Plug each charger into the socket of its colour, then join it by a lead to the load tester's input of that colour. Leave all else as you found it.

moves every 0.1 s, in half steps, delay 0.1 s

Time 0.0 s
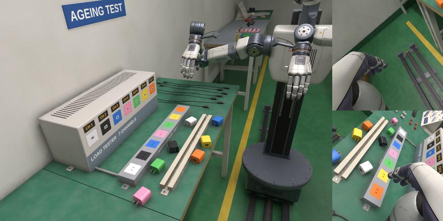C528 R530597530500600500458500409096t515488623i521606624m504606625r487607622l472604602e551603611 L620598462500600500542500591096t515512623i521394624m504394625r487393622l472396602e702552441

hold
B501500497
B505500490
B510500480
B515500470
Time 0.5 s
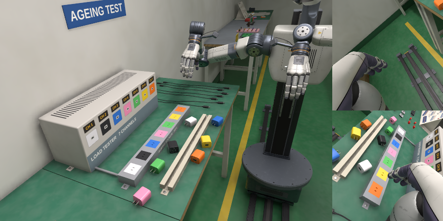C528 R529596532500600500456500410096t515488623i521606624m504606625r487607622l472604602e551603612 L618598462500600500544500590096t515512623i521394624m504394625r487393622l472396602e700552440

B519501461
B524501452
B529502444
B533504437
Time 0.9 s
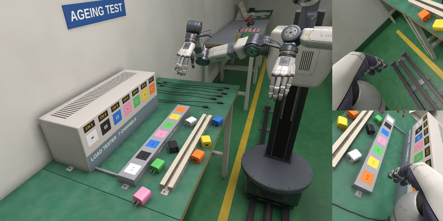C528 R523596542500600500445500416096t515488623i521606624m504606625r487607622l472604602e554603619 L602598462500600500555500584096t515512623i521394624m504394625r487393622l472396602e683552431

B535506432
B537509427
B540511422
B542513420
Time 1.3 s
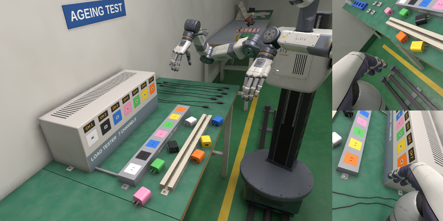C528 R518596559500600500429500430096t515488623i521606624m504606625r487607622l472604602e564603628 L579598465500600500571500570096t515512623i521394624m504394625r487393622l472396602e653552418

B541517420
B539519420
B537521420
B535522422
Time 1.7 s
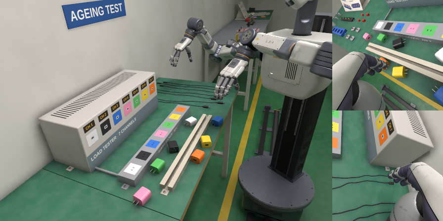C528 R519596577500600500414500449096t515488623i521606624m504606625r487607622l472604602e580604633 L556598470500600500586500551096t515512623i521394624m504394625r487393622l472396602e616552408

B531522428
B527523432
B523522439
B520520445
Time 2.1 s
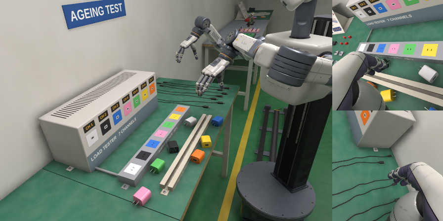C528 R528597591500600500405500469096t515488623i521606624m504606625r487607622l472604602e600604632 L541598478500600500595500532096t515512623i521394624m504394625r487393622l472396602e585552405

B516517453
B512514461
B508511472
B505508481
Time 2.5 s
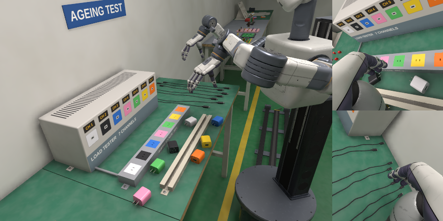C528 R537597598500600500402500482096t515488623i521606624m504606625r487607622l472604602e615603628 L534598485500600500598500519096t515512623i521394624m504394625r487393622l472396602e566552406

B503504491
hold
hold
hold
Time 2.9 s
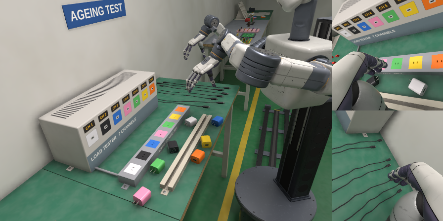C528 R539597599500600500401500484096t515488623i521606624m504606625r487607622l472604602e618603627 L534598486500600500599500516096t515512623i521394624m504394625r487393622l472396602e562552406

hold
hold
hold
hold
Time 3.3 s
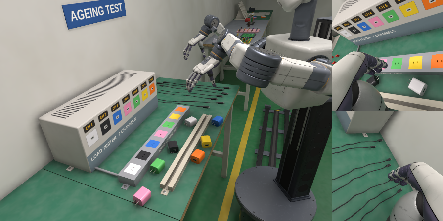C528 R539596599500600500401500484096t515488623i521606624m504606625r487607622l472604602e618603627 L534598486500600500599500516096t515512623i521394624m504394625r487393622l472396602e562552406

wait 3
Li501500500r500513501l500503502
Li502500500m501500500r500540494l502524507
Lm502500500r502562468l506556494
Li502500500r503552451l507562465
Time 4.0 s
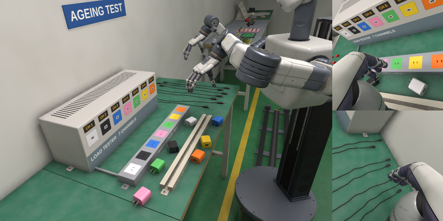C528 R539597599500600500401500484096t515488623i521606624m504606625r487607622l472604602e618603627 L534598486500600500599500516096t515512623i522395624m504394625r487409622l472402605e562552406

Lr502527452l505540454
Lr501505473l502511463
Ll500500487
Lt500498501i500503501m500502500r500500497l500499494
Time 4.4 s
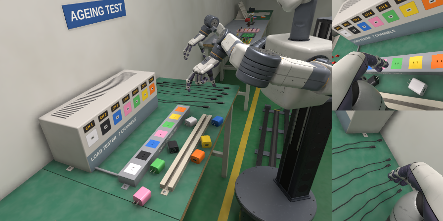C528 R539597599500600500401500484096t515488623i521606624m504606625r487607622l472604602e618603627 L534598486500600500599500516096t515512623i524395624m506394625r490460569l479462565e562552406

L498504493500508500500t500488501i500515501m500512500
L498508483500518500500r500500499
L495512471500530500500t500486501i500511500m500512500
L493514464500538500500t500488500i500508500m500512500
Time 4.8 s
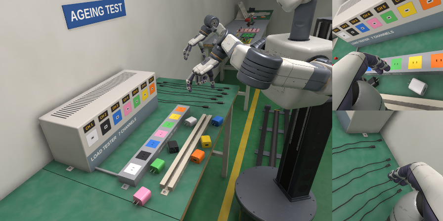C528 R539597599500600500401500484096t515488623i521606624m504606625r487607622l472604602e618603627 L533599485500600500599500511082t515503624i524407626m506403625r490460566l478461560e563553404

L491516460500542500500t500494500i500504500m500510500
L494518459500542500500t500495500i500504500m500505500
L494518459500542500500i500500499
L492516458500544500500t500486499i500506500m500505499r500500498l501500499
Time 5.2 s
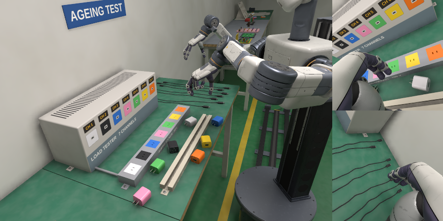C528 R539597599500600500401500484096t515488623i521606624m504606625r487607622l472604602e618603627 L532602477500600500599500484064t515493624i524414626m506415625r490460566l478461560e568559391

L491516460500544500500t500499500i500501500m500501500r500499500l501500500
L491518460500544500500t500501500r500500501e542528444
L491518460502542501500r500500501e542524449
L492518458500542500500
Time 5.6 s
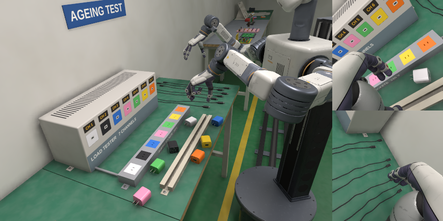C528 R539597599500600500401500484096t515488623i521606624m504606625r487607622l472604602e618603627 L530605469500600499590500456057t515488624i524416625m506416625r490460566l479461559e575565379

L494518459500542500500
L492518458500544500500
L491518460500544500500
L491516460500544500500
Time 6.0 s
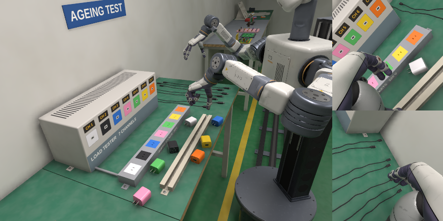C528 R539596599500600500401500484096t515488623i521606624m504606625r487607622l472604602e618603627 L529609462500600500574500432060t515491625i524416625m506416625r490460566l479461560e583570371

L492516461500544500500
L494518459500544500500
L492518458500544500500
L491518460500544500500
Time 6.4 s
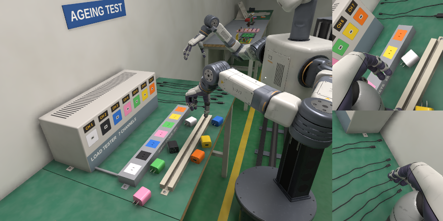C528 R539597599500600500401500484096t515488623i521606624m504606625r487607622l472604602e618603627 L528612454500600500551500414060t515491625i524416625m506416625r490460566l479461560e587576367

L491518460500544500500
L491518460500544500500
L492518461500544500500
L492518461500544500500e492512507
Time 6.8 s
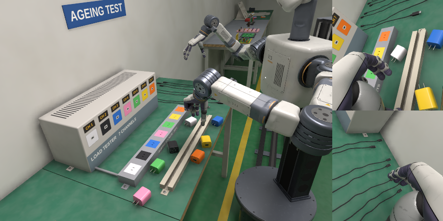C528 R539597599500600500401500484096t515488623i521606624m504606625r487607622l472604602e618603627 L526616446500600500523500403060t515491625i524416625m506416625r490460566l479461560e587580367

L492518461500542500500e487504510
L491516460499542502500e486508512
L492518458497544500500e485508513
L491518460498544499500
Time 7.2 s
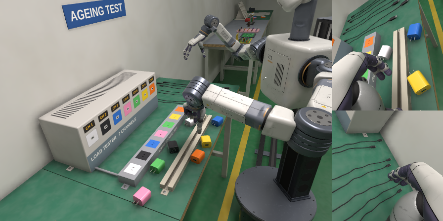C528 R539597599500600500401500484096t515488623i521606624m504606625r487607622l472604602e618603627 L524619438500600501494501400060t515491625i524416625m506416625r490460566l479461560e585582368

L492518461500544500500
L492516461500542500500
L492518461500542500500
L492518461500542500500
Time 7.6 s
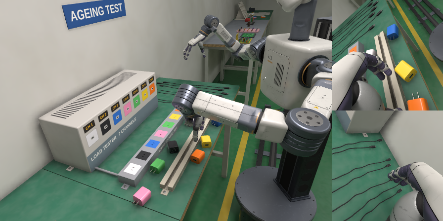C528 R539597599500600500401500484096t515488623i521606624m504606625r487607622l472604602e618603627 L523622430500600501465500406060t515491625i524416625m506416625r490460566l479461560e582584372

L493528469498536499500
L494538478497524500500
L497534488497512500500
hold
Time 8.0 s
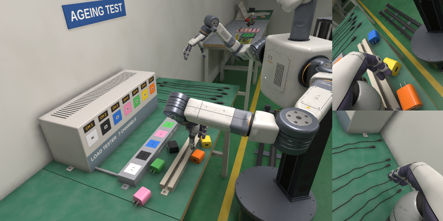C528 R539597599500600500401500484096t515488623i521606624m504606625r487607622l472604602e618603627 L521628424500600500444500417060t515491625i524416625m506416625r490460566l479461560e578586375

L501504498500502500500
hold
hold
L501516498500498500500
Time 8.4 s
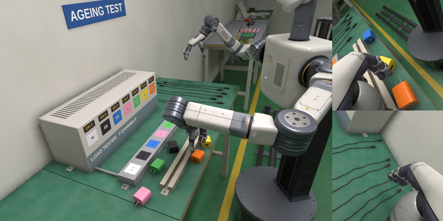C528 R539596599500600500401500484096t515488623i521606624m504606625r487607622l472604602e618603627 L522630423500600500442500418060t515491625i524416625m506416625r490460566l479461560e578587376

L502532494e507506495
L502542494500498500500
L500540497
L500532500
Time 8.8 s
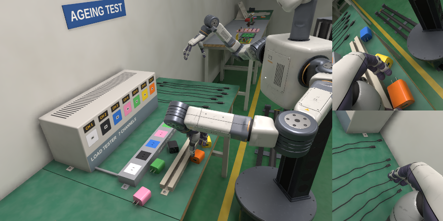C528 R539596599500600500401500484096t515488623i521606624m504606625r487607622l472604602e618603627 L522635422500600500443500418060t515491625i524416625m506416625r490460566l479461560e579588375

L502524501
hold
L500506500
hold
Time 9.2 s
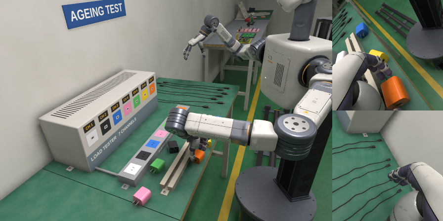C528 R539597599500600500401500484096t515488623i521606624m504606625r487607622l472604602e618603627 L522640422500600500443500418060t515491625i524416625m506416625r490460566l479461560e579591375

L500500500
hold
Lt500495500i500505500m500505500
hold
Lt500495500i500505500m500505500
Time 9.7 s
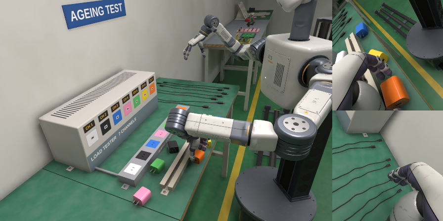C528 R539597599500600500401500484096t515488623i521606624m504606625r487607622l472604602e618603627 L522640422500600500443500418059t515490625i524416625m506416625r490460566l479461560e579591375

Lt500496500i500505500m500505500
Lt500496500i500505500m501505500
Lt500496500i500505500m501505500
Lt500496500i500505500m500505500
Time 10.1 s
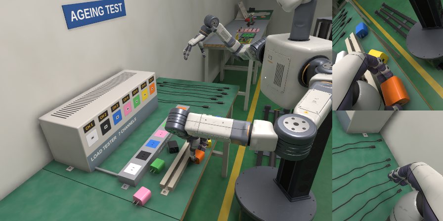C528 R539597599500600500401500484096t515488623i521606624m504606625r487607622l472604602e618603627 L522640422500600500443500418046t515484625i524423626m506423625r490460566l479461560e579591375

Lt499500500i500501500m500501500
Lt500493499i500503499m500503499r500500499l500500499
Lt501486498i499505499m500505498r500500497l500500498
Lt502481496i499508498m500508497l501500497
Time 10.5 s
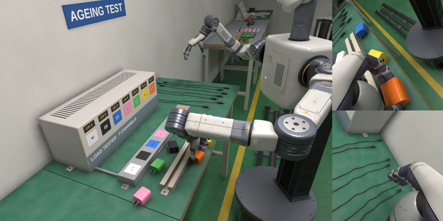C528 R539597599500600500401500484096t515488623i521606624m504606625r487607622l472604602e618603627 L522640422500600500443500418043t515483625i524426625m507425625r490460566l479461559e579591375

Lr500500497
Lt501482497i499510499m499509498r500500497l501499497
Lr500500497
Lr500500497l500500498
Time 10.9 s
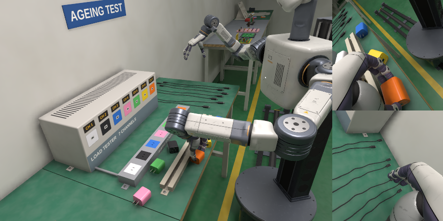C528 R539597599500600500401500484096t515488623i521606624m504606625r487607622l472604602e618603627 L522640422500600500443500418041t515482624i524426625m506426625r490460562l479461556e579591375

Lm500509498r500500497l500500498
hold
Lt501482496r500499497l500499498
L500490500
L500474500
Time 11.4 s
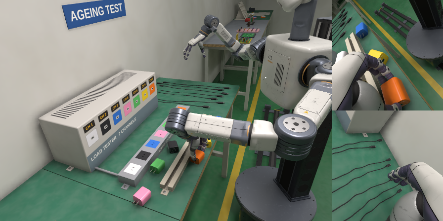C528 R539597599500600500401500484096t515488623i521606624m504606625r487607622l472604602e618603627 L522640422500600500443500418041t515482625i523426626m506426625r490460558l479460553e579591375

L499452507r499499499l500499499
L497434520500498500500
L493438551500496500500e480474515
L490462584500496500500r500498499l500499499e468484531
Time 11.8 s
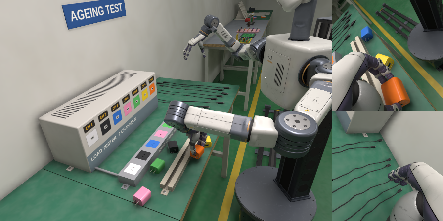C528 R539596598500600500401500484096t515488623i521606624m504606625r487607622l472604602e618603627 L522634423500600500443500418041t515482624i523426626m506426625r490459557l478459552e578588375

L486482609500496500500e461490543
L484490617500494500500
L484490617500494500500
L486490616500494500500
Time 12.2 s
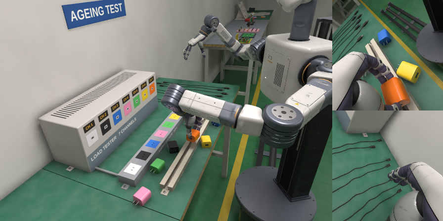C528 R539597599500600500401500484096t515488623i521606624m504606625r487607622l472604602e618603627 L519626442500600500446500416041t515482624i523426626m506426625r490457556l478458551e571585383

L486490616502494501500e461496563
L486490619502494501500e463492567
L486492619500494500500e461488576
L486492616500494500500
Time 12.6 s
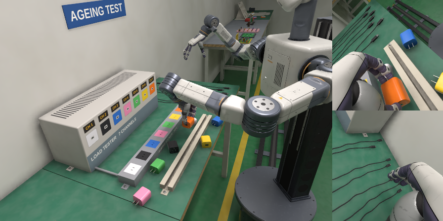C528 R539596599500600500401500484096t515488623i521606624m504606625r487607622l472604602e618603627 L516624465500600500450500414041t515482624i523426626m506426625r490457556l478458551e563585396

L484490617500494500500
L484490617502494501500
L486490616502494501500e477488591
L487490614502494501500e479484598
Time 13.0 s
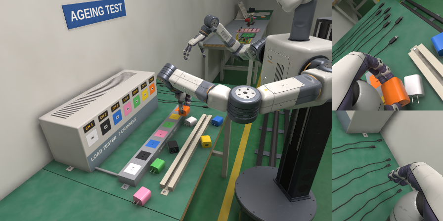C528 R539596599500600500401500484096t515488623i521606624m504606625r487607622l472604602e618603627 L513623488501600500453500412041t515482624i523426626m506426625r490457556l478458551e556583413

L487500604500494500500e488478590
L490518584e494488576
L492534552499496502500e499502547
L496540525e501516521
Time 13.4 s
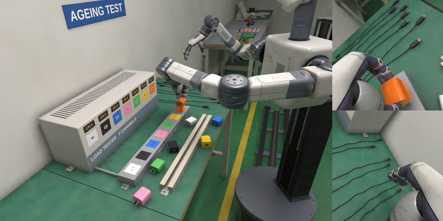C528 R539597599500600500401500484096t515488623i521606624m504606625r487607622l472604602e618603627 L511623509501600500456500410041t515482624i523426626m506426625r490457556l478458551e553580431

L499538504e503516500
L500530500502500501500
L500518500
L500508500
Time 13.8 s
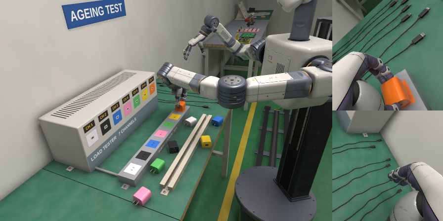C528 R539597598500600500401500484096t515488623i521606624m504606625r487607622l472604602e618603627 L510630512500600500457500410041t515482624i523426626m506426625r490457556l478458551e553583434

hold
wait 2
Lt500491499i500504499m500504499
Lt499500500i500501500m500501500
Lt500502500i500498500m500498500
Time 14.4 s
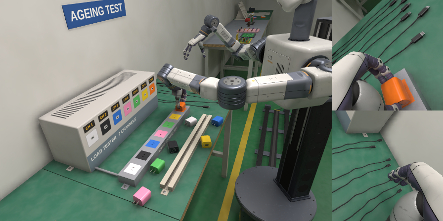C528 R539596599500600500401500484096t515488623i521606624m504606625r487607622l472604602e618603627 L510631512500600500457500410041t515483624i524426626m506426625r490457556l478458551e553583434

Lt500504500i500496500m500496500
Lt501509500i500488500m500489500r500501502l500501501
Li500490500r500503503l501503503
Lt500504500i500494500m500494500r500502506l500502504
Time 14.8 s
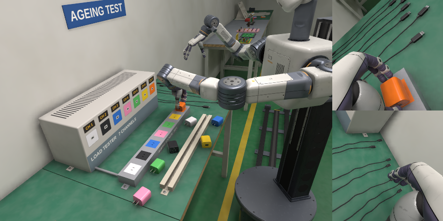C528 R539597599500600500401500484096t515488623i521606624m504606625r487607622l472604602e618603627 L510631512500600500457500410055t515489625i524419626m506419625r490458557l478458551e553584434

Lr500501504l501502506
Lr500500503
Lr500500502l501500504
Lr500500502
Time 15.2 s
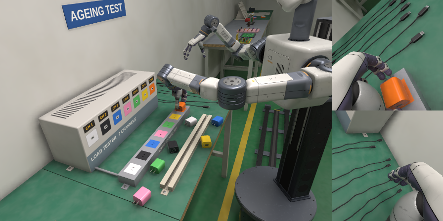C528 R539597599500600500401500484096t515488623i521606624m504606625r487607622l472604602e618603627 L510631512500600500457500410061t515491624i524415626m506415625r490460562l479461558e553584434

Lr500500502l500500502
Lr500500502
Lr500500502
Lr500500502
L500496500t500497500i500504500m500503500
L500474500t500495500i500501500
L500450500501498498500t500497500i500503500
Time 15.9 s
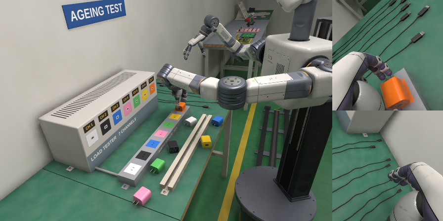C528 R539597599500600500401500484096t515488623i521606624m504606625r487607622l472604602e618603627 L510631512500600500457500410058t515490624i524417626m506417625r490460566l478461560e553583434

L500444500502488494500t500494500m500503500
L498456499503478490500t500501500i500500499m500501500
L497474498505470487500t500501500i500501500
L497490498507466485500e501500470
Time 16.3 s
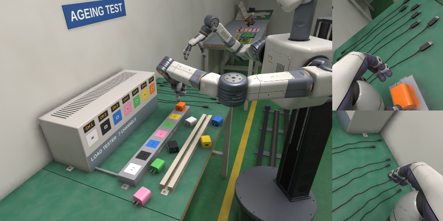C528 R539597599500600500401500484096t515488623i521606624m504606625r487607622l472604602e618603627 L510621512504600502466503406052t515486625i524418625m506419625r490460566l478461560e553580432

L498498499505464484500e504500465
L497500498505462484500
L497500498505462484500
L498500496505464484500
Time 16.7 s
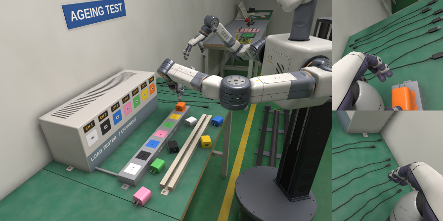C528 R539597599500600500401500484096t515488623i521606624m504606625r487607622l472604602e618603627 L510620511514599508491509401053t515488624i524419626m506419625r490460566l478461560e553580426

L498500496507464485500
L500500497507464485500
L498500496505462484500
L498500496505464484500
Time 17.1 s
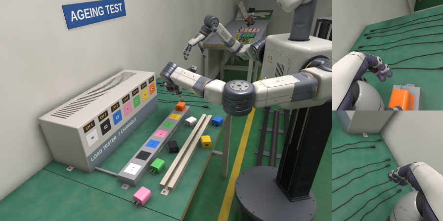C528 R539596599500600500401500484096t515488623i521606624m504606625r487607622l472604602e618603627 L510620511521596516517513402053t515488624i524419626m506419625r490460566l478461560e555582419

L497500498507464485500e506494469
L498500496507464485500
L500498497505462484500
L500500497505464484500
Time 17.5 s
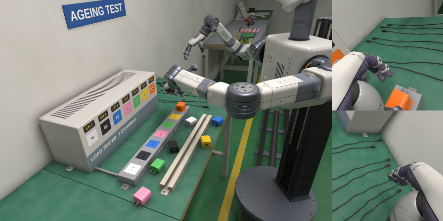C528 R539596599500600500401500484096t515488623i521606624m504606625r487607622l472604602e618603627 L510620511527593526542513410053t515488624i524419626m506419625r490460566l478461560e556581413

L500500497505464484500
L498500496507464485500
Re502500501 L498500496507462485500e508470476
L500500497505464484500
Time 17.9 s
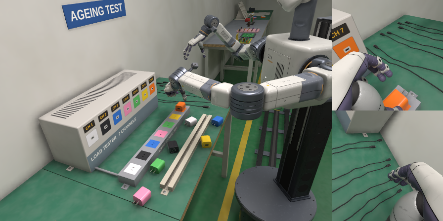C528 R539597599500600500401500484096t515488623i521606624m504606625r487607622l472604602e618603627 L510620511529589536564511424053t515488624i524419626m506419625r490460566l478461560e558579407

L500498497505464484500
L500500497505464484500
L501500496507464485500
L501504496505466487500
